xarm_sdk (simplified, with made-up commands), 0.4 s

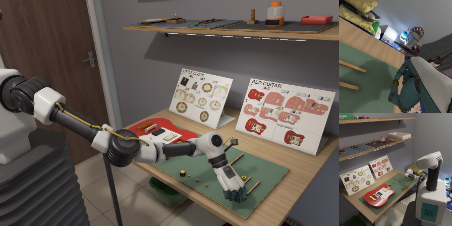R 251 -768 816, 0 0 -100, -52 -85 -1, 5, tips 18 32 107, 18 60 108, 7 45 63, -10 43 56, -22 41 51. Base. Camera -480 -915 1504, 81 42 -41, 43 -90 -8
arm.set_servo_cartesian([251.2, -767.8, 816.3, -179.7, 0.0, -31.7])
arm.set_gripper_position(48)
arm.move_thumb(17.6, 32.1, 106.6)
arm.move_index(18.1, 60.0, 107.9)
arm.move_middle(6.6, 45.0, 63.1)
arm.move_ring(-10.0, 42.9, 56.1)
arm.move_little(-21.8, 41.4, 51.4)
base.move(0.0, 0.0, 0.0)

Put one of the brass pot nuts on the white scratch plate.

arm.set_servo_cartesian([267.4, -741.6, 881.9, -175.3, 4.7, -23.9])
arm.set_gripper_position(0)
arm.move_thumb(17.6, 36.4, 104.1)
arm.move_index(19.2, 53.8, 105.1)
arm.move_middle(6.7, 45.1, 63.1)
arm.move_ring(-10.1, 43.1, 55.9)
arm.move_little(-21.4, 41.4, 51.4)
base.move(0.0, 0.1, 0.0)
